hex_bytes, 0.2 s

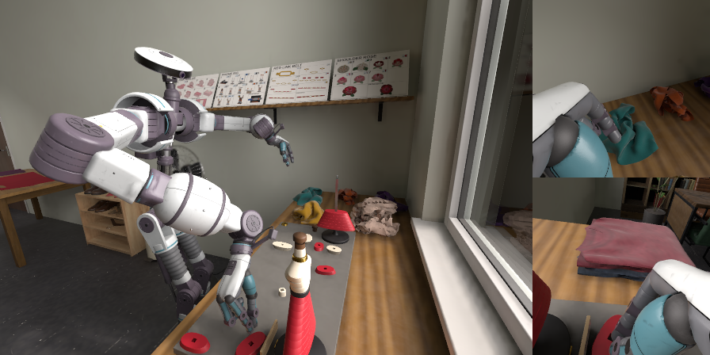R -63 509 508, 32 92 -22, -63 3 -78, 0, tips 21 47 154, 25 64 155, 9 54 90. L 122 255 1353, 36 92 -14, -37 0 -93, 43, tips 22 -14 153, 22 -101 155, 9 -54 93. Base. Camera 1378, -1 25 97, 100 4 0

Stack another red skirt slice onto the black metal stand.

85781786A7D7807881FED8028117FF8008008007FF7FE80D800800800800800800A3F800800800800800800800800800800800800
